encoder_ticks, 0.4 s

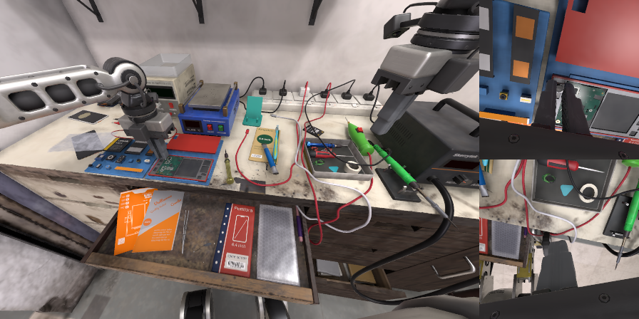R joints 139 70 -110 118 -64 105 39, 330 -300 271, 0 0 -100, 17 -98 0, 0. L joints 94 36 -94 87 -84 89 35, 490 167 115, -4 -2 -100, -28 -96 3, 9. Torso joints 229. Base. Head -8 45. Camera 120 -11 433, 70 -10 -71, -14 -99 0
3627,2843,792,3392,1324,3243,2489,0,3123,2458,976,3038,1094,3065,2441,9,229,0,0,2048,1957,2560

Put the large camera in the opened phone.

3626,2842,792,3391,1324,3243,2489,0,3124,2462,973,3050,1079,3057,2448,8,229,0,0,2048,1957,2560
